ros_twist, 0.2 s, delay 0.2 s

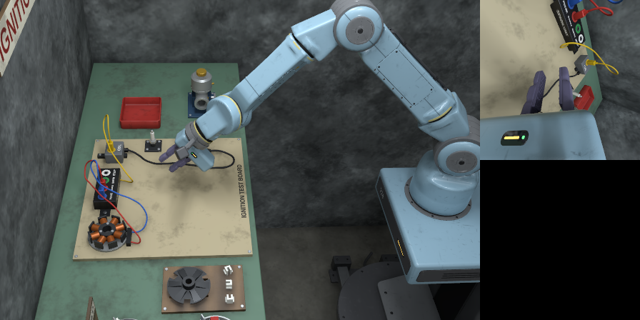R 746 -20 94, 75 5 -66, 65 -23 72, 23. Camera 668 916 977, -7 -72 -69, -100 6 4

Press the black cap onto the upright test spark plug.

twist: {linear: {x: -0.070, y: -0.075, z: -0.003}, angular: {x: -0.97, y: 0.22, z: 1.07}}
gripper: {position: 0.026}
